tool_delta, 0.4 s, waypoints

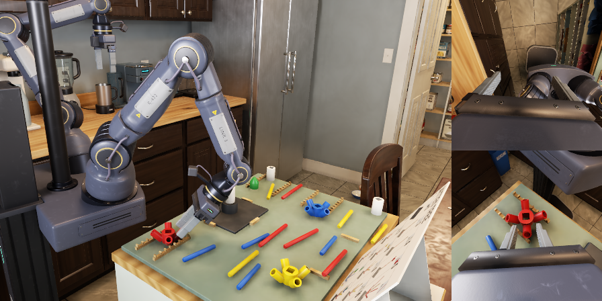R -109 531 860, -66 74 -11, -16 0 99, 40. L -451 173 1404, 0 100 0, 65 0 -76, 110. Base. Camera 580, 1 33 94, 100 -2 0

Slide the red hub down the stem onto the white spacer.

R496500504500500500500 L500500500 B500500500
